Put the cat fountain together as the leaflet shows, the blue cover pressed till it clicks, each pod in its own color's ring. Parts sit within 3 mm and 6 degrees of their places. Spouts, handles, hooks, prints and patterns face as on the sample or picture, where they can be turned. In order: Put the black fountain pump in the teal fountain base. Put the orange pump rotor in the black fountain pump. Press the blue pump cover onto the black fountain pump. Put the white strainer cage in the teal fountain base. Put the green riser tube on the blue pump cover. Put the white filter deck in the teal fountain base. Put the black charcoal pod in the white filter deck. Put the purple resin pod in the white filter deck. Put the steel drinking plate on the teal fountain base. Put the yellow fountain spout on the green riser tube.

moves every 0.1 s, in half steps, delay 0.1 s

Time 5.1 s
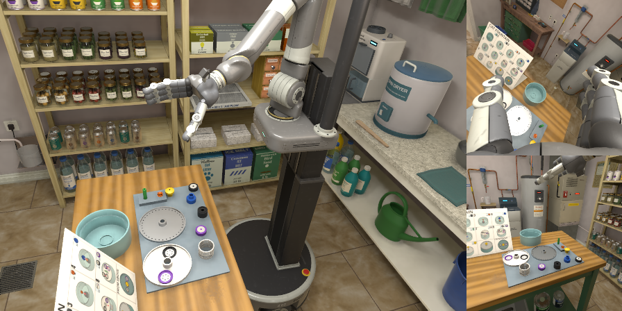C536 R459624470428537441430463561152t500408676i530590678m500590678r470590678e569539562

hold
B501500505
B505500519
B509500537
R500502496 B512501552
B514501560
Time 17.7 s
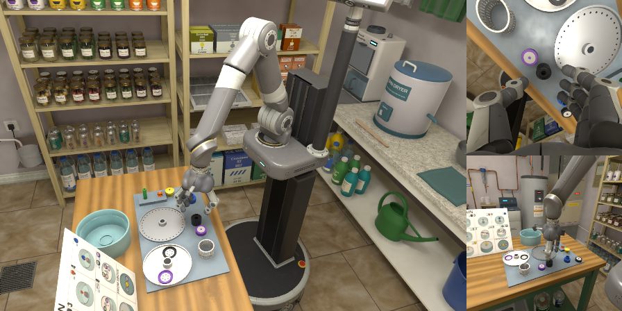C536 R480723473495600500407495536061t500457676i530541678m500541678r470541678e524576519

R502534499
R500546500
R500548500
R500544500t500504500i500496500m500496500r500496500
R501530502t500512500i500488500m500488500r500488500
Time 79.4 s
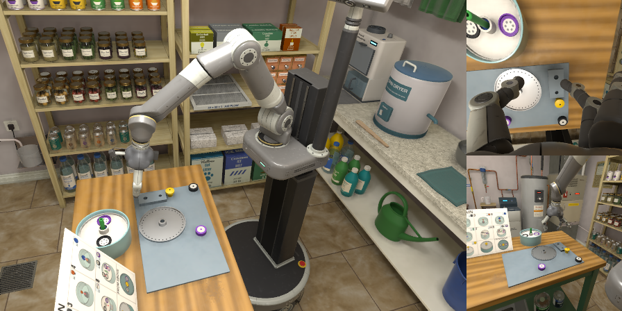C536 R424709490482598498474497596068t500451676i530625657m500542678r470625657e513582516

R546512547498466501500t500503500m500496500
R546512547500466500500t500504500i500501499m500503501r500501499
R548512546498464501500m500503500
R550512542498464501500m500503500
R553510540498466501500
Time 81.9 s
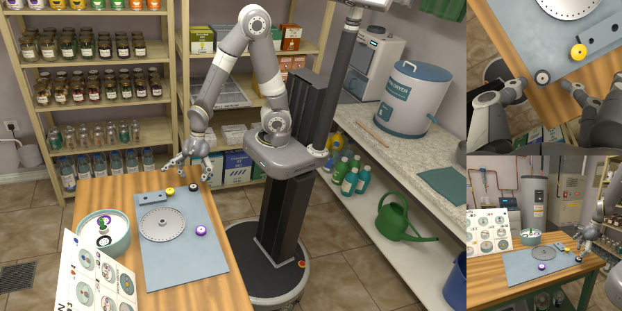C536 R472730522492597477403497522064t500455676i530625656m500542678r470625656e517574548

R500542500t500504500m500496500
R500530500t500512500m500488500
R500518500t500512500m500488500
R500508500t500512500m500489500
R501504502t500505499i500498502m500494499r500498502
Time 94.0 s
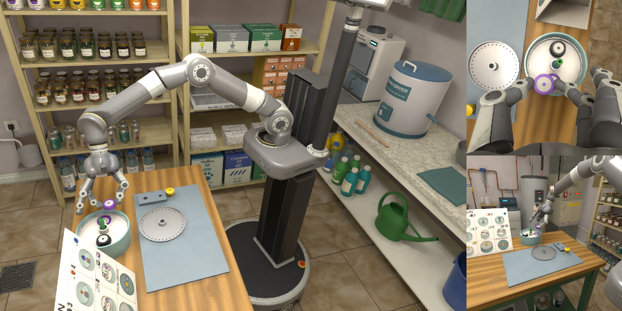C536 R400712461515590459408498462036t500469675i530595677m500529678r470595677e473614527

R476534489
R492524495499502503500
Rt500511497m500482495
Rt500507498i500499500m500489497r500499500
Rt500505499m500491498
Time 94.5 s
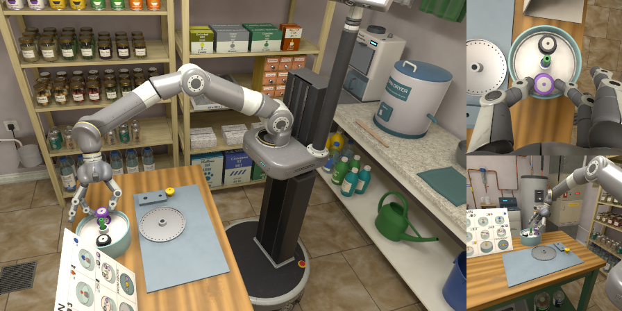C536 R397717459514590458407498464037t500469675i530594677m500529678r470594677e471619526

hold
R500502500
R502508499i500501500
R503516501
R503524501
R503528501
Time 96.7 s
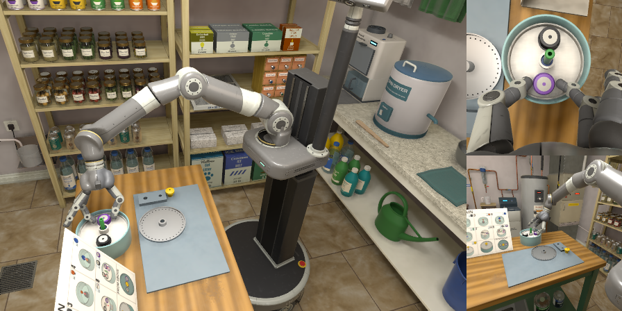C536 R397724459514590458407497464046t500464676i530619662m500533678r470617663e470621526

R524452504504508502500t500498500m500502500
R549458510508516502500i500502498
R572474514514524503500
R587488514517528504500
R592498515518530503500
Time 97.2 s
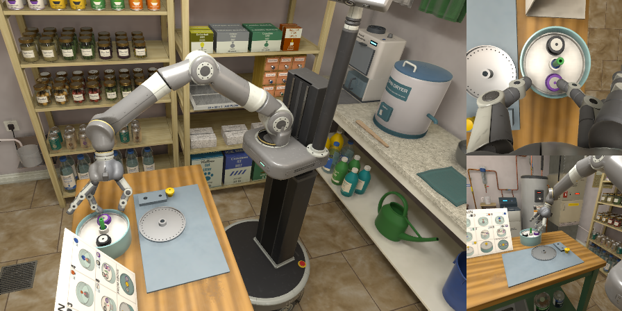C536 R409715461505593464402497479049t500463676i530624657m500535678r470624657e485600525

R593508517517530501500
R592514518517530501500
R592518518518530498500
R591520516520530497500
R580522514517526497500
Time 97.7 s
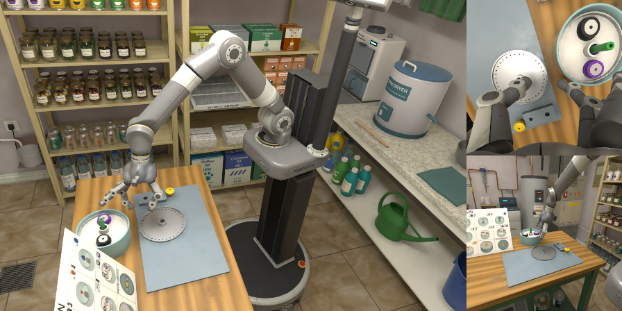C536 R432717466496597477400497505049t500463676i530624657m500535678r470624657e501587520

R565522509515520498500
R542520507511514498500
R521518503
R507510503502502499500
hold
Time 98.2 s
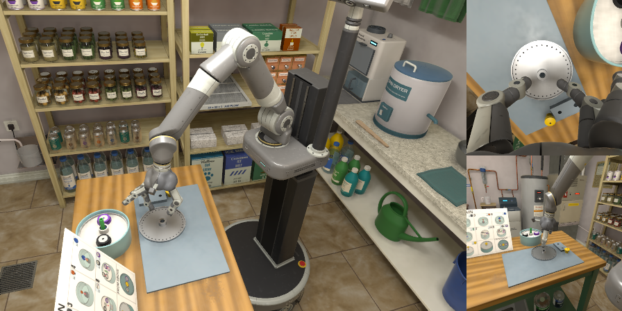C536 R447723469494599488403497522049t500463676i530624657m500535678r470624657e511584513

R502500499
hold
hold
hold
R498508501
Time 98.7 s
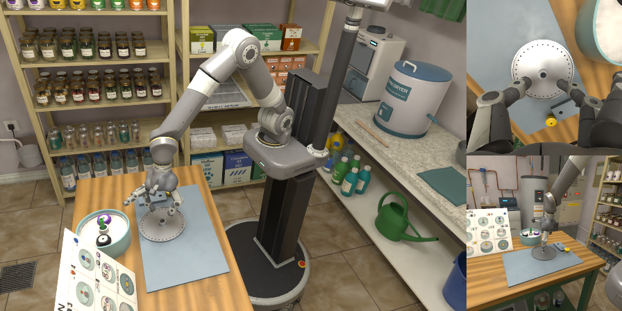C536 R448723469494599488403497523049t500463676i530624657m500535678r470624657e511584513

R500520500
R500536500
R500546500
R501548502
R500542500t500505500m500495500
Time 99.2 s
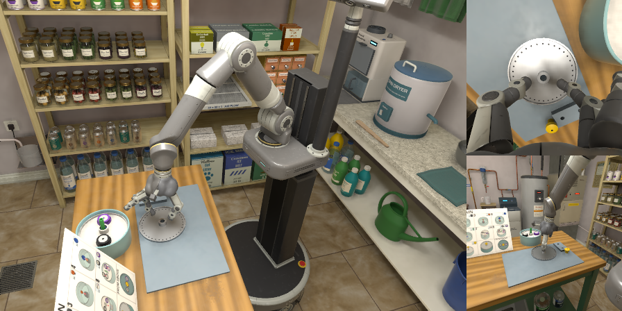C536 R448732469494599489403497523049t500463676i530624657m500535678r470624657e506589510

R500530500t500512500m500488500
R500518500t500512500m500488500
R500510500m500492500
Rt500507498i500498502m500489497r500499501
Rt500515495i500494505m500477491r500496503
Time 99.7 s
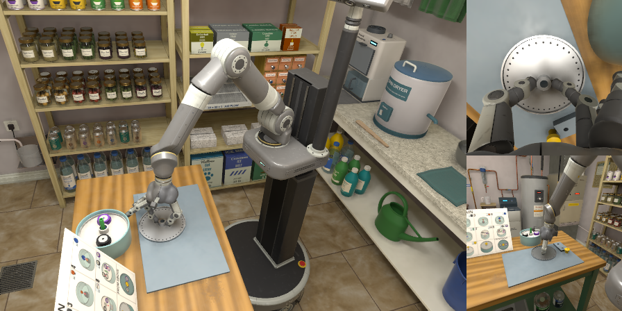C536 R448738469494599488403497523027t500473676i530624657m500524678r470624657e503591508

Rt500524490i500493506m500465483r500492506
R501502502t500525490i500492506m500464482r500492506
Rt500525490i500492506m500464482r500492506
Rt500524490i500492506m500463482r500492506
Ri500492505r500492505
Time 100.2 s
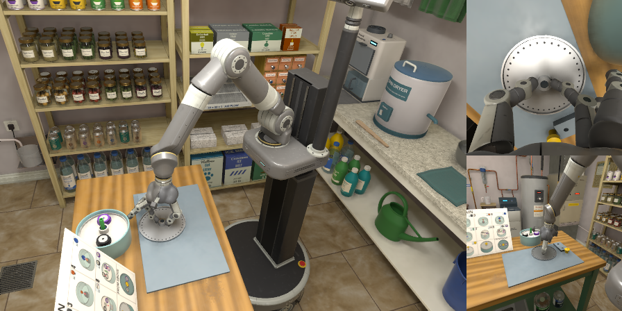C536 R448738469494599488403497523022t500476675i530614665m500522677r470614665e503591509

R500498500i500492505r500492505
R500490500i500492505r500492505
R499476498i500492505r500492505
R497452499t500522491i500492504m500466484r500492505
R494432499t500516494i500492504m500474489r500492504
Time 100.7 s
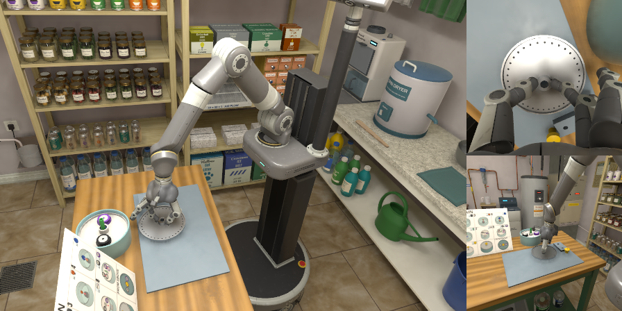C536 R447735469494599488403497523022t500476675i530602673m500522677r470602673e506589510

R489414493500502500500t500515495m500475490r500495502
R478406488502504499500t500518493i500495502m500472488r500498501
R463410483502506499500t500520492i500497501m500468486r500498501
R449418475500506500500t500523490i500499500m500465483
R432436467500508500500t500524490m500463482r500499500
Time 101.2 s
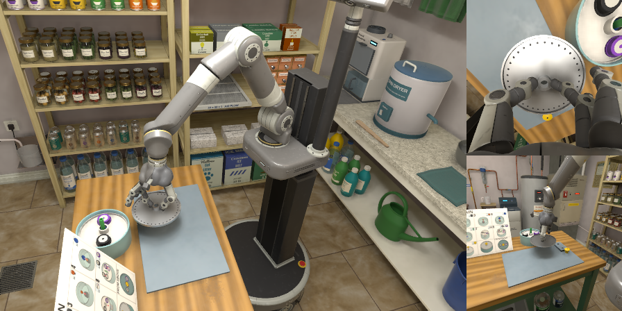C536 R441711466494599489404497526023t500476675i530594677m500522677r470596676e513583514

R420456463500512500500r500499500
R412478458500514500500
R410492458500512500500
R410500458498512501500
R412506458498514501500
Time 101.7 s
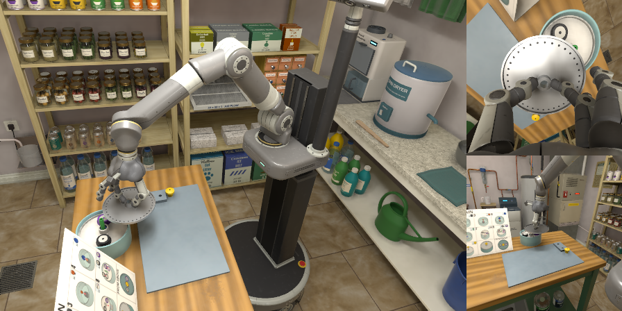C536 R418703455493599490407497537022t500476675i530594676m500522677r470594677e500596505

R423510463499512503500
R437512471499508503500
R461512482
R480512491497502502500
hold
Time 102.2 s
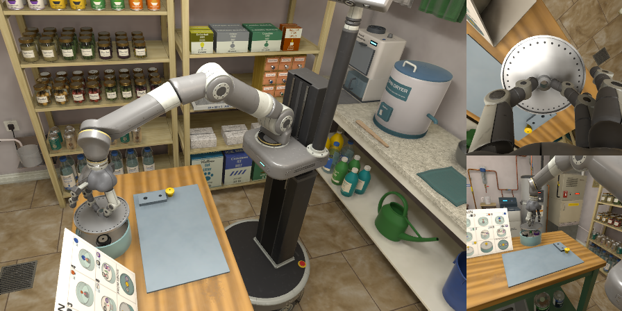C536 R401706447492599491410497544022t500476675i530594676m500522677r470594677e490610499

R500500500499502503500
hold
hold
R499504498
R501512497502500499500
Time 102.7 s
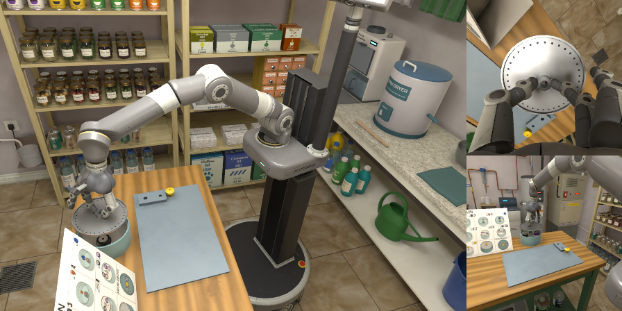C536 R401707447491599490411496545022t500476675i530594676m500522677r470594677e490610499

R501518497
R499520498
R500524500
R501528502
R503532501
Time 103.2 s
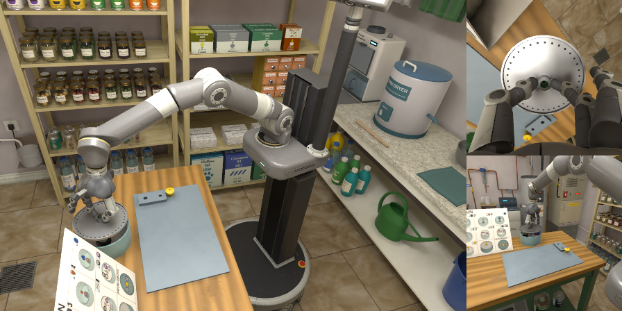C536 R401713446492599491411497545022t500476675i530594676m500522677r470594677e489613497

R500530500
R500524500
R500516500t500518493m500472488
R500508500t500506498m500490497
R501504502t500499500m500501500
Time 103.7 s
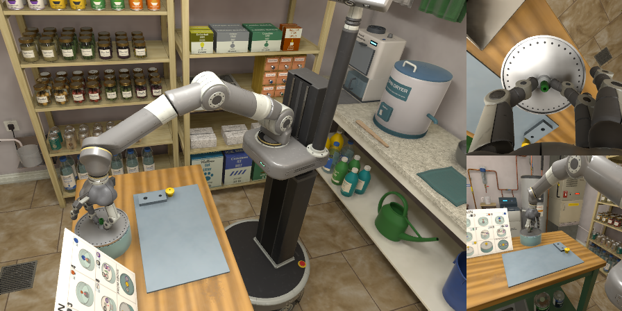C536 R401720446492599491411497545023t500476675i530594676m500522677r470594677e487616497

Rt500498500m500502500
Rt500497500m500503500
R500500500t500496500m500503500
Rt500492500i500514493m500507500r500515492
Rt500494500i500517491m500506500r500517491
Ri500517490r500520488
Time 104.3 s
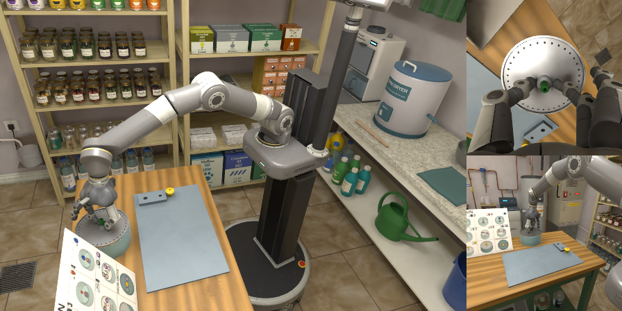C536 R401720446491599491411497545036t500469675i530601673m500529678r470601673e487616497

R500498500i500516489r500516489
R500490500i500514490r500513490
R501478502i500511492r500509493
R501460506
R504446514498502501500t500495500m500504500
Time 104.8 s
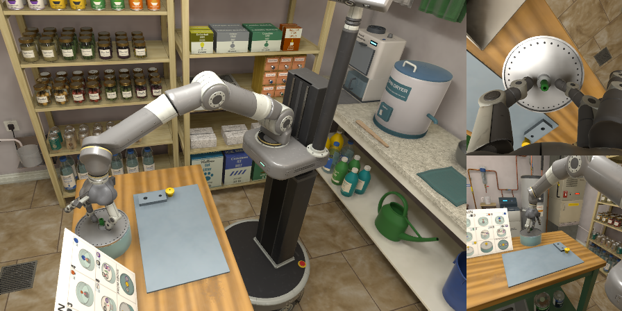C536 R401717447492599491411497545041t500467675i530624658m500531678r470623658e489613498

R510450539496508500500t500492500i500502498m500508500r500501499
R515464566492512503500i500502498
R519486587490516506500
R525502596490520506500
R532510596490520506500i500503497
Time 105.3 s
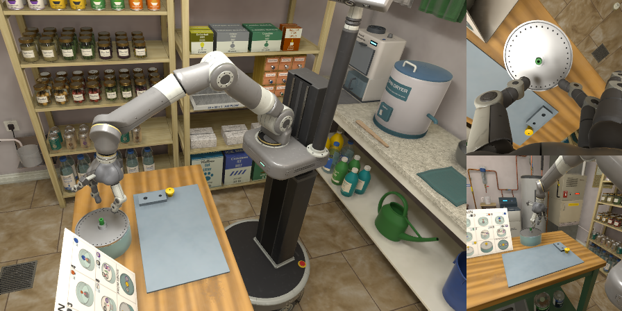C536 R405708463486598485416497555056t500459675i530623659m500539678r470623658e497596509

R537514593490520506500r500502498
R546516589491520508500
R553516585491520508500
R562516579491522508500
R570516574492522510500
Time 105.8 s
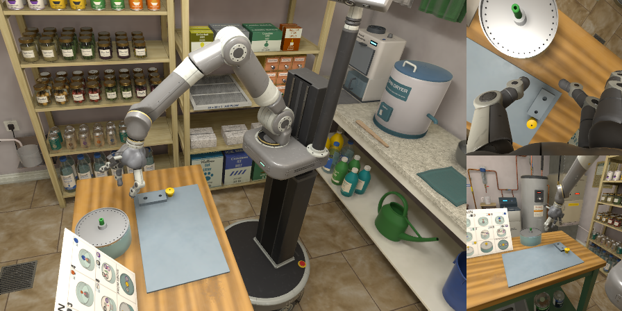C536 R417712487475595479429497571057t500459675i530622659m500539678r470623659e508581524

R576516565492520510500
R578516557494518509500
R562514542496514505500
R541510524498508504500
R529508517497506502500
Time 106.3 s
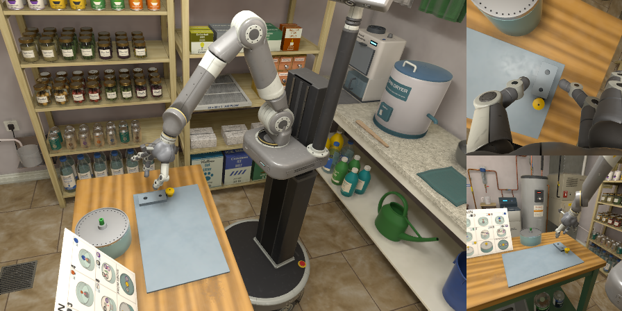C536 R435715502463590478442496582057t500459675i530622659m500539678r470623659e518574537

R529508517497506502500
R532508518498508504500
R529508517498506504500
R526510515498506501500
R526512515498506501500
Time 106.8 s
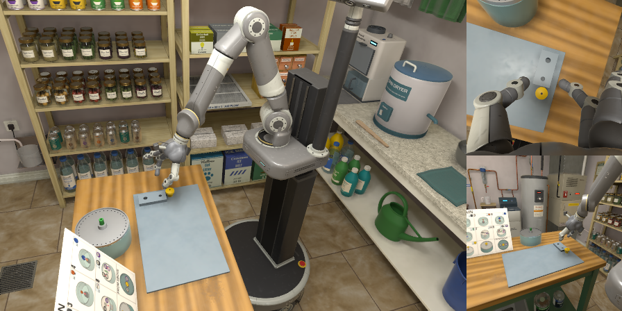C536 R443717507459589479448496585057t500459675i530622659m500539678r470623659e519573546

R526512512498504504500
R522510512498504504500e496504531
R515512509498504501500
R511514503
hold
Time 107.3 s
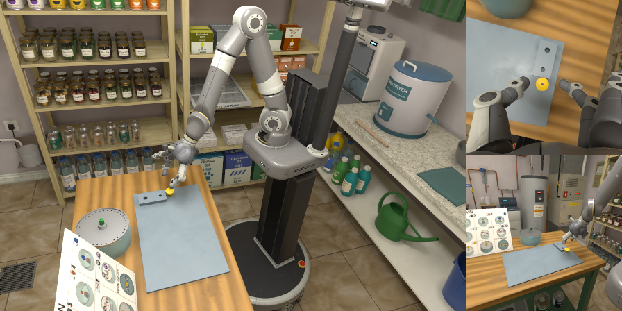C536 R449721510456587479452496587057t500459675i530622659m500539678r470623659e517574553

R501502502
hold
hold
R500508500
R500518500
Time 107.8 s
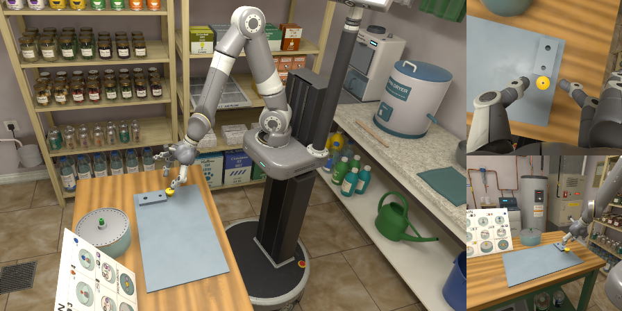C536 R450722510456588479452496587057t500459675i530622659m500539678r470623659e516575554

R500536500
R500548500
R500548500
R500544500t500504500i500502498m500496500r500502498
R500532500t500511500m500488500
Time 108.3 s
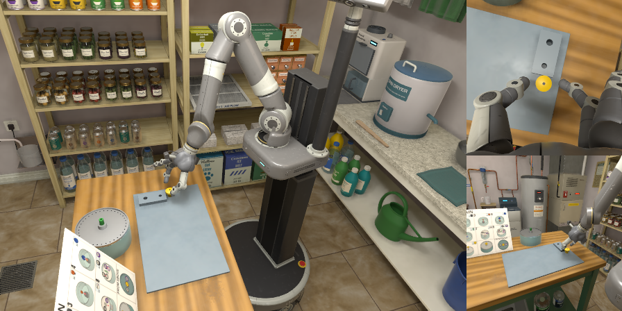C536 R449733510456588479451496587057t500459675i530622659m500539678r470623659e501583559

R500518500t500511500m500488500
R501508502t500511500i500503497m500488500
R501504502t500502500m500496499
R500502500t500510497i500501499m500483494r500500499
Rt500520493i500498502m500469487r500497502
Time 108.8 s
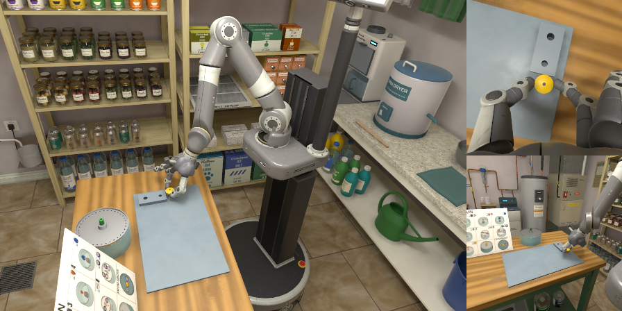C536 R450737510456588479452496587034t500470676i530621660m500527678r470622660e498586560

Rt500528489i500494505m500460481r500494505
Ri500492506r500494505
R500498500t500527489i500492506m500461481r500495503
R500488500i500494504r500496503
R496474498i500494504r500496502
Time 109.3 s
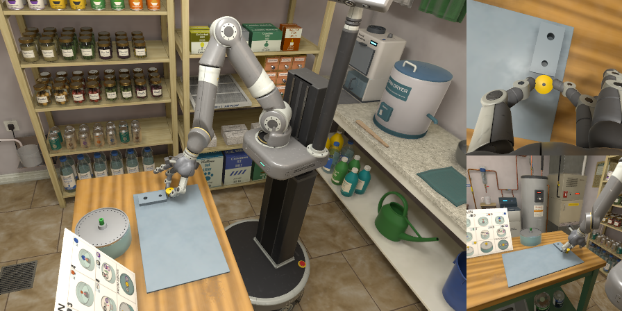C536 R449736510456588479452496587029t500472675i530612667m500525677r470611668e499585560

R482456490500498500500i500495503m500460481r500494504
R465444482500494500500i500494503r500496502
R442444468500490500500i500495503r500495503
R424452458500488500500i500495503
R422462455500488500500i500494503r500496502
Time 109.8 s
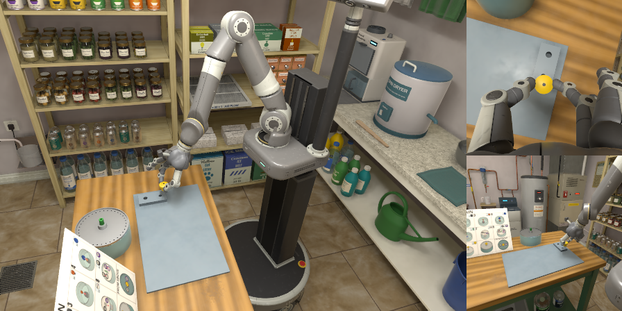C536 R440723505457587477447497585029t500472675i530604672m500525677r470604672e509578549

R429472455500488500500i500496502
R431474451501488502500
R428472441501486502500i500497501r500497501
R429470429500484500500e480518453
R437470422500484500500r500496502e478522457
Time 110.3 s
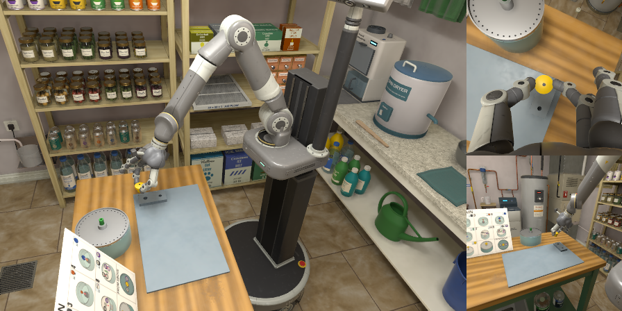C536 R419715490461588472436496577029t500472675i530598675m500525677r470599674e506581533

R443468417498486501500i500498501r500496502
R453468409499486503500
R461470404501486502500
R470472403500486500500
R475476407498486501500
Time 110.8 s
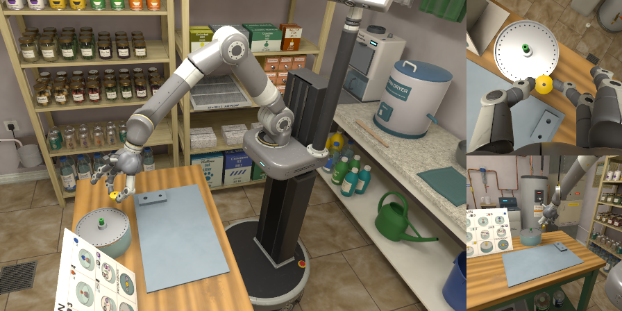C536 R405707465466588467426496567029t500472675i530595676m500525677r470595676e501588519

R480484418498488501500
R486494436498490501500
R490504461
R495508484499498503500
hold
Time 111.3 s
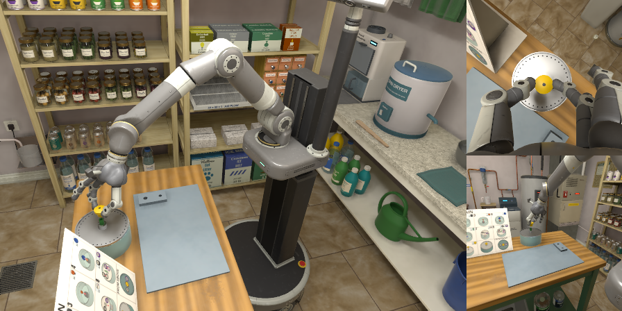C536 R401705447469588464420497560029t500472675i530595676m500525677r470595676e498594512

hold
hold
R500500500
R500504500
R500510500499500498500
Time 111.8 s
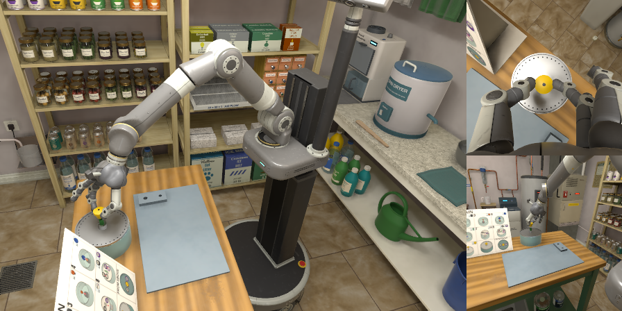C536 R401705447468587463420496560029t500472675i530595676m500525677r470595676e497594512

R498518501
R498522501
R500522500
R502520499
R500522500
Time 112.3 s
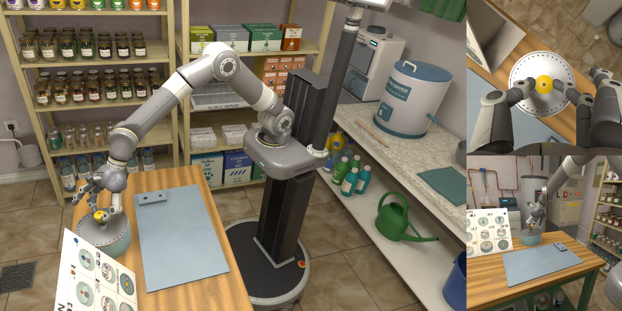C536 R401710447469587463420497560029t500472675i530595676m500525677r470595676e495596512

R500526500
R500528500
R500530500
R500526500
R501524502
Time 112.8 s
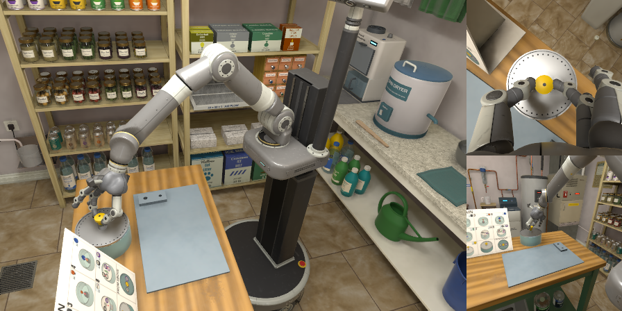C536 R401713447468587462420496560029t500473674i530595676m500525677r470595676e494597512

hold
hold
R501518502t500514496m500476492
R500512500t500501500m500497500
R500506500t500499500m500501500
R500502500t500498500m500502500
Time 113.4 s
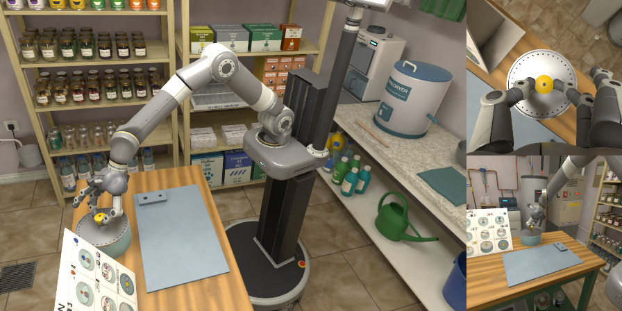C536 R401713447468587463420497560032t500471675i530595676m500527677r470595676e494597512

R500502500t500497500m500503500
Rt500494500i500507497m500506500r500507497
Rt500492501i500517491m500507501r500517491
Rt500494501i500521487r500521487
R500496500t500497501i500519487r500518487
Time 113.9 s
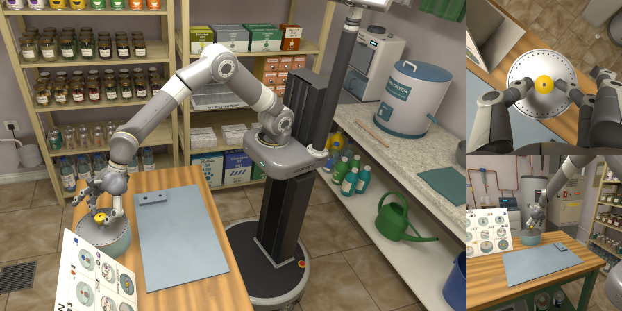C536 R401713447469587463420497560047t500464675i530609669m500534678r470609669e494597512

R500488500m500501500r500513489
R501478502i500509493r500509493
R504460507r500506495
R512442516t500496500i500503497m500504500
R527434535t500487500i500503497m500513500
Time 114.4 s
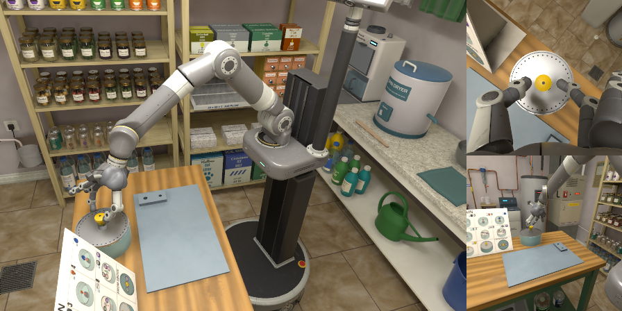C536 R402704449468587463420497560050t500463676i530622659m500535678r470623659e498592514

R540438553t500485500m500515500r500504497
R547444563i500504496r500503497
R548448565r500504497
R541456557
R533466545i500505496
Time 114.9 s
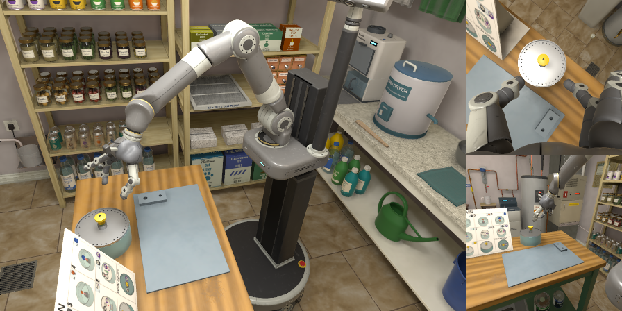C536 R414689465468587463420496560078t500448676i530622660m500550678r470625656e513579526

R521478529
R512488516i500503497
R504496507
hold
hold
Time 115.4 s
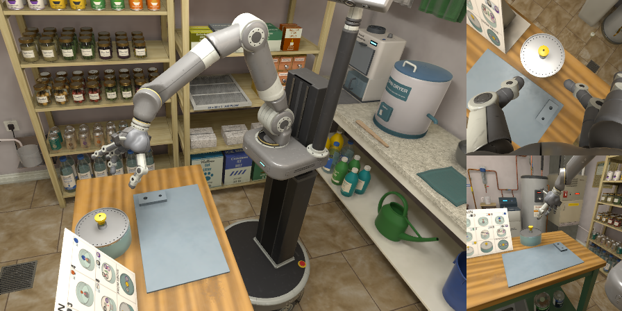C536 R417685469469587463420497560079t500448676i530625656m500550678r470624658e517576530

hold
hold
hold
hold
hold
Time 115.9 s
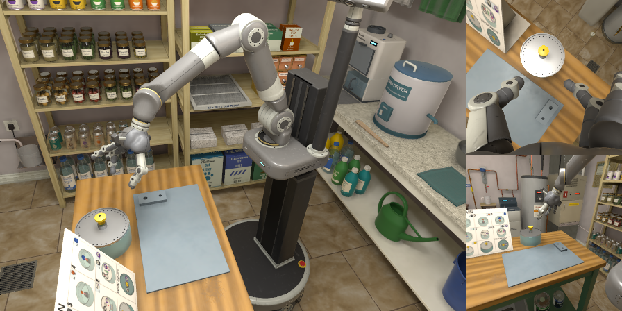C536 R417685469469587463420497560079t500448676i530625656m500550678r470624658e517576529

hold
hold
hold
hold
hold
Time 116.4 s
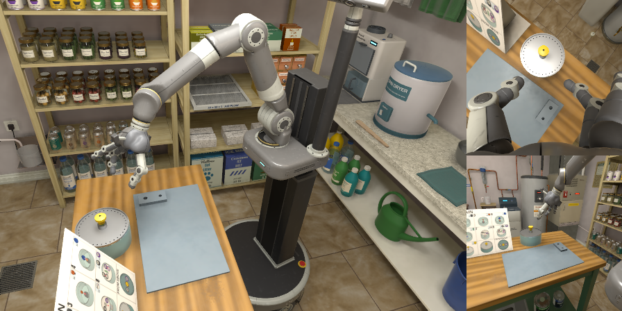C536 R417685469469587463420497560079t500448676i530625656m500550678r470624658e517576529

done
